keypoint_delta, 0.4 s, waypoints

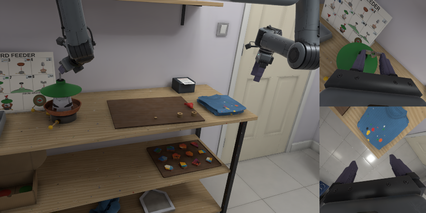R 514 344 1239, -15 99 5, 20 -2 98, 94. L -391 321 1085, -56 51 66, 61 -28 74, 41. Base. Camera 576, 3 40 91, 100 -7 0

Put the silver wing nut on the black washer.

R500500500 L475506504493520483493485503 B500500500
